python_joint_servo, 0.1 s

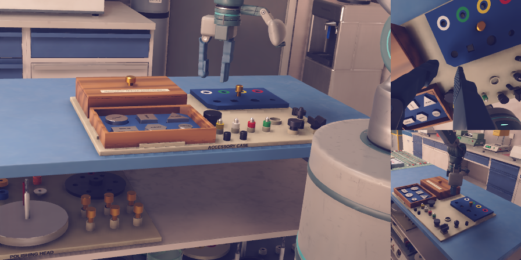R joints -32 43 91 0 46 -133, 542 325 102, -1 0 -100, -25 -97 0, 37. Torso joints 236. Base. Camera -906 343 455, 94 2 -33, 5 -100 8
arm.servo_j([-0.565, 0.750, 1.583, 0.005, 0.810, -2.327])
arm.gripper.move(0.037)
torso.move(0.236)
base.move(0.000, 0.000, 0.000)

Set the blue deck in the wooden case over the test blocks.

arm.servo_j([-0.486, 0.799, 1.481, -0.004, 0.858, -2.549])
